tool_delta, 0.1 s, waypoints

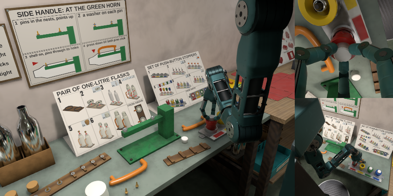R 273 559 913, 0 100 0, -34 0 -94, 23, tips 0 -21 152, 15 9 151, -19 11 152. Base. Camera 1391, -2 44 90, 100 5 0

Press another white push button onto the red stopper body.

R500500496500500500485t499525486i475485483m530478477 B500500500
